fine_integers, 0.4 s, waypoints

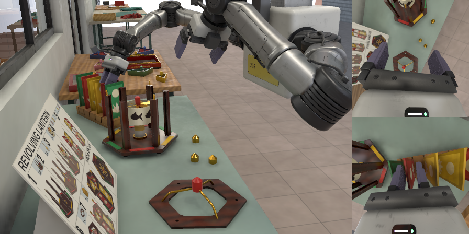R 579 -309 166, 51 21 -84, 39 -92 0, 27. L 402 194 350, 23 -54 -81, -97 -4 -24, 94. Base. Camera 768 1149 548, -28 -90 -35, -95 31 -3
57888,-30883,16638,-28467,-5745,-8532,2712,40210,19371,35045,19423,-20107,8403,9400,0,0,0

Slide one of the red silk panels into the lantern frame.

57878,-30910,16613,-28465,-5744,-8532,12,40203,19372,35037,19424,-20105,8400,9400,0,-3,-1
